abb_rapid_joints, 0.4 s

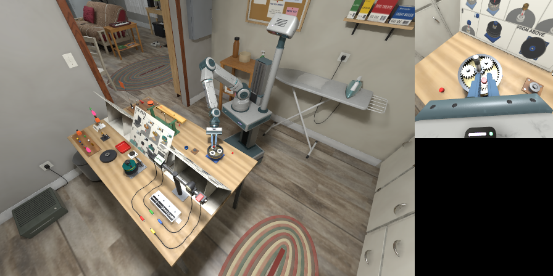R joints 30 48 61 126 17 -15 112, 538 270 905, 45 63 -63, 82 -58 0, 13. Torso joints 483. Base. Camera 1014 924 1811, -38 -58 -72, -84 55 -1
MoveAbsJ [29.7,48.0,60.8,126.1,17.3,-15.2,112.2], vmax, fine, tool0;
g_MoveTo 12.8;
Set_torso [483.5];
Set_base [0.0,0.0,0.0];

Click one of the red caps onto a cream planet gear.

MoveAbsJ [29.7,47.9,60.8,126.0,17.4,-15.1,112.3], vmax, fine, tool0;
g_MoveTo 27.8;
Set_base [0.1,0.0,0.0];
